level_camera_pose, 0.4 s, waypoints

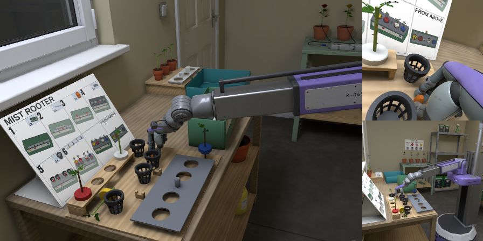R -126 592 956, -18 98 -12, -55 0 83, 7, tips 15 34 122, 24 57 122, 6 56 122, -8 29 70, -16 30 60. Camera 616, -2 44 90, 100 5 0
R469648489482598488445500583007t500500500i500500500m500500500r500500500l500500500

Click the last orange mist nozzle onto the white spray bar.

R473637493483598487438500579000t500510497i498495498m500495498r500499495l500500498
